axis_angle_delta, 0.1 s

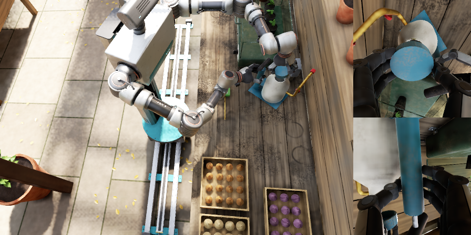R 624 220 1015, 62 69 -37, -74 67 0, 27, tips 0 -23 144, 23 23 146, 0 22 146, -23 18 145. L 717 204 1125, 14 12 -98, -84 -51 -19, 65, tips 0 42 145, 23 -33 145, 0 -41 147, -23 -34 146. Base. Camera 686 -637 2253, -28 31 -91, 89 45 -11

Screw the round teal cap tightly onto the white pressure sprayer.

right position: 0.0 0.0 0.0; rotation: -0.16 -0.99 -0.04 0.3; gripper: 1.2; thumb: 0.0 2.9 -1.4; index: 0.0 -1.8 -0.6; middle: 0.0 -1.7 -0.5; ring: 0.0 -1.2 -0.4
left position: 0.2 0.2 -0.7; rotation: -0.25 0.05 0.97 12.4; gripper: 5.0; thumb: 0.0 -2.4 -0.4; index: 0.0 1.0 -0.2; middle: 0.0 1.9 -0.2; ring: 0.0 0.7 -0.1
base: 0.0 0.0 0.0
